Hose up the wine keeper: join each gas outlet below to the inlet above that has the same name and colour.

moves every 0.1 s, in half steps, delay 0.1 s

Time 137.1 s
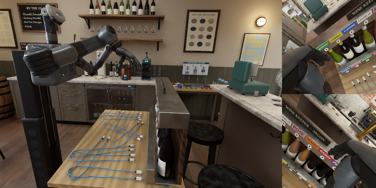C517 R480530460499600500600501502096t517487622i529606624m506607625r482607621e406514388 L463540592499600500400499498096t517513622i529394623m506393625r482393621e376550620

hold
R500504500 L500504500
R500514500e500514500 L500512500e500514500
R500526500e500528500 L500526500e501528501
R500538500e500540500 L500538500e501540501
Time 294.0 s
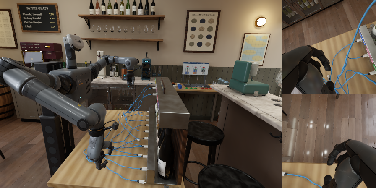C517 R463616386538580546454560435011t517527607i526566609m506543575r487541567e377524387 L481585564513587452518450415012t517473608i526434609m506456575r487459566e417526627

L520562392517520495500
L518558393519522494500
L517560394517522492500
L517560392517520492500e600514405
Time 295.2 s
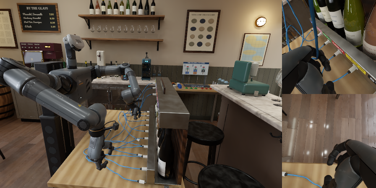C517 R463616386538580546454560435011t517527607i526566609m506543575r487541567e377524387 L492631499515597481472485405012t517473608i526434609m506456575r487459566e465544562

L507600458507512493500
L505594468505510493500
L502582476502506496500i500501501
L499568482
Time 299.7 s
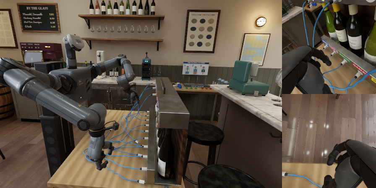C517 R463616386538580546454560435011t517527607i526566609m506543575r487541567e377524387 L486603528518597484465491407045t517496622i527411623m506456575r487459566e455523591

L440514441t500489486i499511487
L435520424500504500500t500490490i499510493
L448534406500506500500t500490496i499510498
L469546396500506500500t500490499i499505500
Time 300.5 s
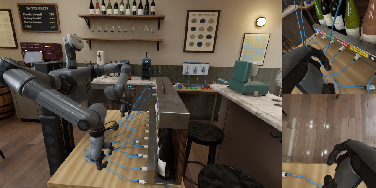C517 R463616386538580546454560435011t517527607i526566609m506543575r487541567e377524387 L473619491516597483459491409016t517477608i526433609m506456575r487459566e464537552

L572588466497506500500t500496500
L577592494499506499500t500499499i500502499
L563592509499506499500t501495498i500506498m500500498r500500498
L542588510t500500499i500501500m500499500r500500501
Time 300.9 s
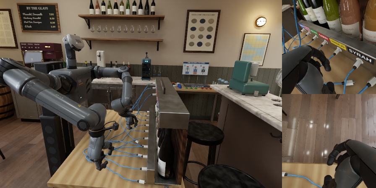C517 R463616386538580546454560435011t517527607i526566609m506543575r487541567e377524387 L487639485516597483455492411012t517474607i526435609m506456575r487459566e464550546

L522574507499502499500t500496499i500503499m500500499r500500499
L510558505499502499500t499501501i500497501m500500501r500500501
L503530503i500497501
Lt500501501
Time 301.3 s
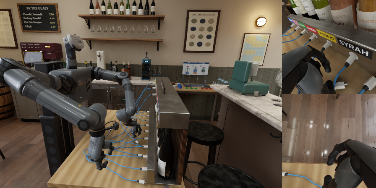C517 R463616386538580546454560435011t517527607i526566609m506543575r487541567e377524387 L491654485516597482454491412009t517472607i525437608m506456574r487459566e463557544

L501500501
hold
L500502500
L496510501500498500500
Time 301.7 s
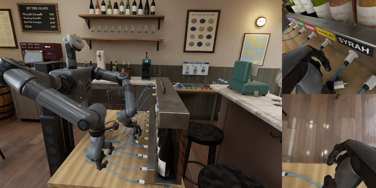C517 R463616386538580546454560435011t517527607i526566609m506543575r487541567e377524387 L491654485516597482454491412011t517473608i526434609m506456575r487459566e463557544

L490522501500494500500
L489528500500492500500
L490530501500494500500t500497500i500503500
L493528501500494500500t500495500i500505500
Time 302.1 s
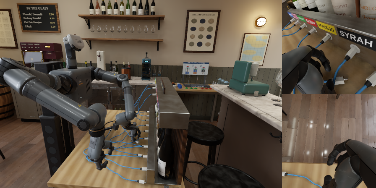C517 R463616386538580546454560435011t517527607i526566609m506543575r487541567e377524387 L490659485517597482458491410009t518471607i526435609m506456575r487459566e462561542

L496524501i499505500
L500514500500498500500
Lt499504501i500501500
Lt500500499i500504498m500500499r500500499
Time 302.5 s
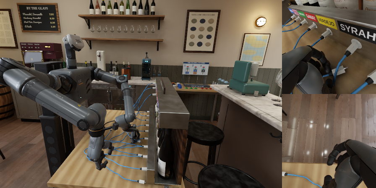C517 R463616386538580546454560435011t517527607i526566609m506543575r487541567e377524387 L489662485517597483460491409004t518468607i525439609m506456575r487459566e461563541

Lt500495498i499508496m500500497r500500497
Lt501490496i499511494
Lt501489497i499510495m500500497r500500497
Lt500489497i499508496m500500497r500500497
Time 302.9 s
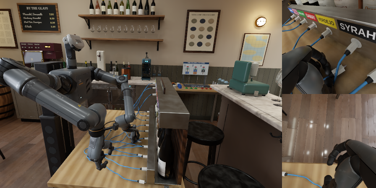C517 R463616386538580546454560435011t517527607i526566609m506543575r487541567e377524387 L489662485517597483460491409000t518465605i525446606m506456572r487459563e461564541

R501498501 Li500508497m500500497
Lt501491497m500500497r500500497
Lt501490497i499509496m500500497
Lt501490496i499510495m500500497r500499497
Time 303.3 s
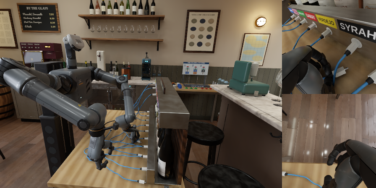C517 R463616386538580546454560435011t517527607i526566609m506543575r487541567e377524387 L489662485517597483460491409000t518464606i525447607m506456568r487459560e461564541

Lt501489496m500500497
Lm500500497r500499498
Li499510494m500499498r500499498
Lt502489495m500499498
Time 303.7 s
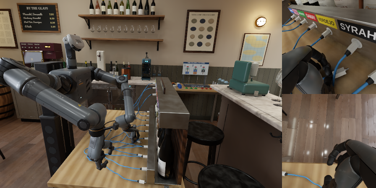C517 R463616386538580546454560435011t517527607i526566609m506543575r487541567e377524387 L489662486517597483460491409000t517463606i525447607m506455564r486458557e461563541

Lr500499499
L497500503
L485498514
L471492527
L457480539
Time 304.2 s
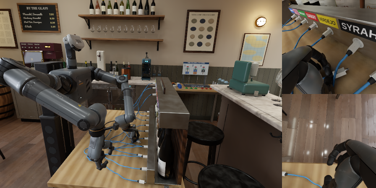C517 R464616386538580546454560435011t517527607i526566609m506543575r487541567e377524387 L487662487517597483460491409000t517463606i525447607m506455563r486457556e462562544

L447462546
L443436547500498500500
L446414542497496503500
L453400535495490507500
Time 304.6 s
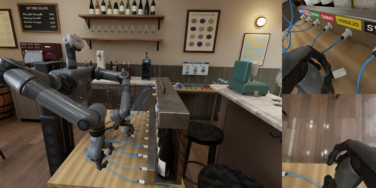C517 R463616386538580546454560435011t517527607i526566609m506543575r487541567e377524387 L476651497517597482460490409000t517463606i524447607m506455563r486457556e465551554

L461392534493486510500
L469388537490482512500
L473388544487480515500
L477392554485478514500
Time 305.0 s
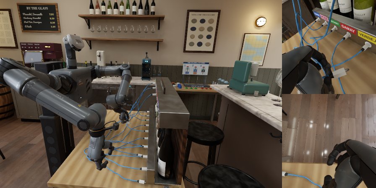C517 R463616386538580546454560435011t517527607i526566609m506543575r487541567e377524387 L467625506512596476474480406000t517463606i524447607m506455563r486457556e464537571

L481396562483476513500
L483396567483474513500
L487400572483474513500
L491404576480474513500
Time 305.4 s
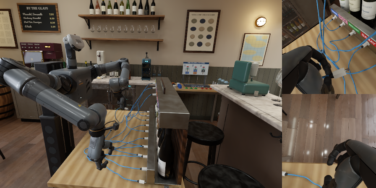C517 R463616386538580546454560435011t517527607i526566609m506543575r487541567e377524387 L463605518509594467491467406000t517463606i524447607m506455563r486457556e454527596

L500410582478472512500
L514420591478472509500
L527430597478474509500
L542448601478476509500
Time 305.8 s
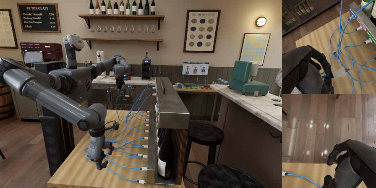C517 R463616386538580546454560435011t517527607i526566609m506543575r487541567e377524387 L464587536510588454513453413000t517463606i524447607m506455563r486457556e431525619

L554462603480476508500i499511494
L564472601483476505500
L569480597484478504500
L577486592486482502500t503488495
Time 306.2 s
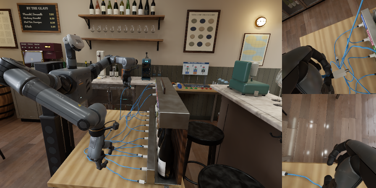C517 R463616386538580546454560435011t517527607i526566609m506543575r487541567e377524387 L477579558515581443530441425000t517463606i524448608m506455563r486457556e415526628

L582490580487486501500e500500500
L585496563494490500500
L582500544499496499500
L568504527
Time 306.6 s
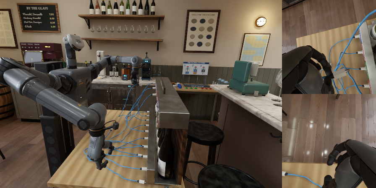C517 R463616386538580546454560435011t517527607i526566609m506543575r487541567e377524387 L497577575520576439537436433000t517462607i524448608m506455563r486457556e418527627

L550504516
L525502507
hold
hold
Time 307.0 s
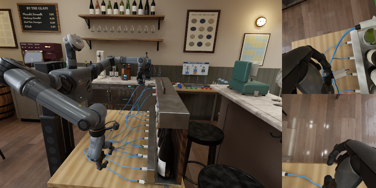C517 R463616386538580546454560435011t517527607i526566609m506543575r487541567e377524387 L504578577520577439537436432000t517462607i524448608m506455563r486457556e423528625

hold
hold
L504500499501502499500
L517502498500508494500
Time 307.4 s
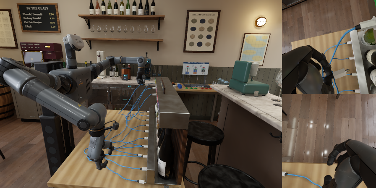C517 R463616386538580546454560435011t517527607i526566609m506543575r487541567e377524387 L504578577520577439537436432000t517462607i524448608m506455563r486457556e423528625

L533506497499514487500
L544508497499518482500
L550508498499520482500
L544508497499518484500
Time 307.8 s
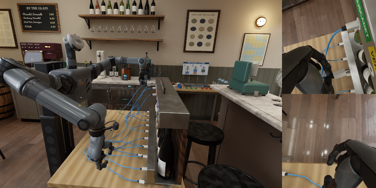C517 R463616386538580546454560435011t517527607i526566609m506543575r487541567e377524387 L513579576520574436520433429000t517462607i524448608m506455563r486457556e426529624

L534506498499514487500
L518502499499508490500
hold
hold
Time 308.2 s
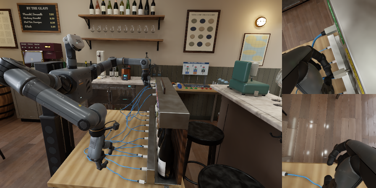C517 R463616386538580546454560435011t517527607i526566609m506543575r487541567e377524387 L518580575521572434510431428000t517462607i524448608m506455563r486457556e428530623

hold
hold
L504500499
L508500500
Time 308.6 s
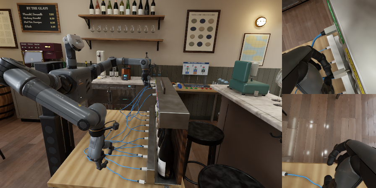C517 R463616386538580546454560435011t517527607i526566609m506543575r487541567e377524387 L518580575521572434510431428000t517462607i524448608m506455563r486457556e428530623

L510500499500498500500
L513500499501496501500
L514498498500486506500e516494488
L516498496498476510500
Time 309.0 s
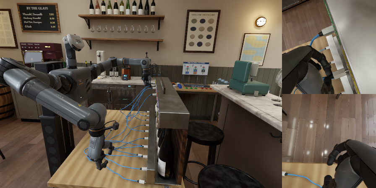C517 R463616386538580546454560435011t517527607i526566609m506543575r487541567e377524387 L519580575522573435513432428000t516462607i524448608m506455563r486457556e430530622

L521500494497478508500
L526502495497486506500
L528500495
L531500496500498500500
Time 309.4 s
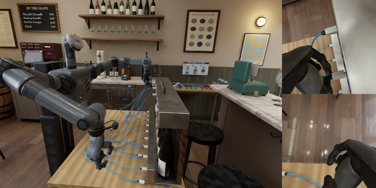C517 R463615386539580546454560435011t517527607i526566609m506543575r487541567e377524387 L521580575526573437527431432000t513461606i524447608m506455563r486457556e434530620

hold
R506504497 L524500494
L523500492
hold
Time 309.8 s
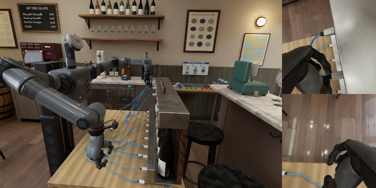C517 R462615386539580546454560435011t517527607i526566609m506543575r487541567e377523387 L522579575527573437527432432000t513460606i525446608m506455563r486457556e435530619

hold
R519512523499500501500 L509500497
R532520552494500503500 L497500500t506490495i499513493
R542526575490498504500 L496500498t505495497i500507495m500501503r500501502
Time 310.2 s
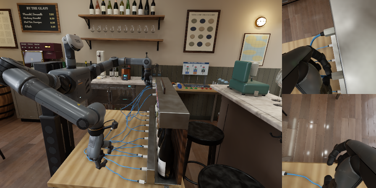C517 R464617389538580545454559434011t517527607i526566609m506543575r487541567e379526385 L522579575527573437527431432000t514460606i525446608m506455563r486457556e433530620

R545526592487496504500 Lt503505501i500496499m500502507r500503506
R548526605483496505500 L499498499t503511502i501489501m500500508r500501507
R554528611479498503500 L497498503t503513502i501488501m500499507r500500507
R557528614476498503500 L488490514i501490501m500500506r500500505
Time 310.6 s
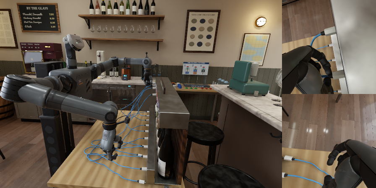C517 R474623410534586537453550427011t517527607i526566609m506543575r487541567e393547382 L521579575527573437526431432003t517467607i525440608m506456570r487459562e433529620

R554528617476496506500e622594531 L475480526t500504500i500496500m500500504
R549528615476496506500e627574551 L451476535500498500500r500501502
R549528615476496503500e626566571 L425478537i500501500
R549530615476496503500e620558588 L401484534503498500500t500499500
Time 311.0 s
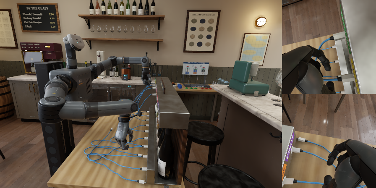C517 R487630437529594520454532418011t517527607i526566609m506543575r487541567e420564392 L511575582527573437527432432012t517474608i526433609m506456575r487460567e422528626

R548532616477498505500e619528605 L386492532504498502500
R547538612477498505500e612500615 L380506535506496503500
R544544604480496505500e596492621 L388524541506494503500
R534560581484496504500e564510607 L417554555506494503500
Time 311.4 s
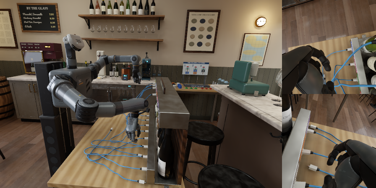C517 R496638458525597505454517413011t517527607i526566609m506543575r487541567e444567417 L489575588529575441529434431011t517473608i526434609m506456575r487460567e397526631

R523572555489498500500e535528585 L448580567507496505500
R513570526494498500500 L479596569507496505500
R504560507497498500500 L497604568506494503500
R500532500 L506602568506494503500
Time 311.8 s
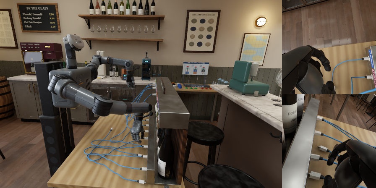C517 R500653468524597498455509411011t517527607i526566609m506543575r487541567e449573431 L480596604530578445534438429011t517473608i526434609m506456575r487460567e389526632

R499510499 L505596567506494500500
L503584560506496500500
L502566547
L503536524
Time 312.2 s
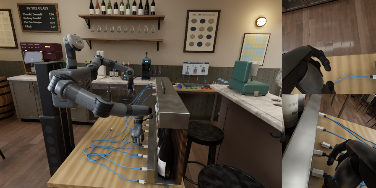C517 R500654468524597498456509411011t517527607i526565609m506543575r487541567e449573431 L481614617531580448536440428011t517473608i526434609m506456575r487460567e393528632

R500502500 L500512508
hold
hold
L501498499
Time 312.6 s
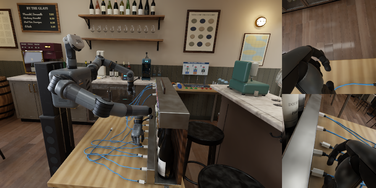C517 R500654468524597498456509411011t517527607i526565609m506543575r487541567e449573431 L480616618531580449536440428011t517473608i526434609m506456575r487460567e393528632

hold
L503500497
hold
hold
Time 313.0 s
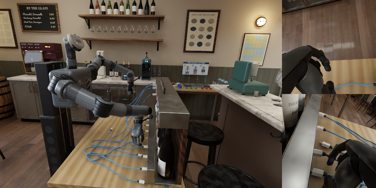C517 R500654468524597498456509411011t517527607i526566609m506543575r487541567e449573431 L481616618531580449536440428011t517473608i526434609m506456575r487460567e393528632

hold
R496510498500502500500
R494522497500506500500
R494528497501506501500
R497528497501506501500t500502500i500498500
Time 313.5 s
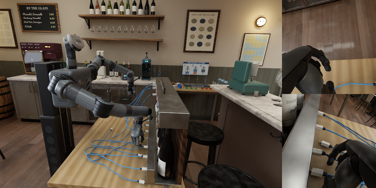C517 R500657468524597497453509412011t517527607i526565609m506543575r487541567e449575432 L481616618531580449536440428011t517473608i526434609m506456575r487460567e393528632

R499526499t500504500i500496500
R500522497501504499500t500504500
Rt500504500i500496501
R501506499i500496501
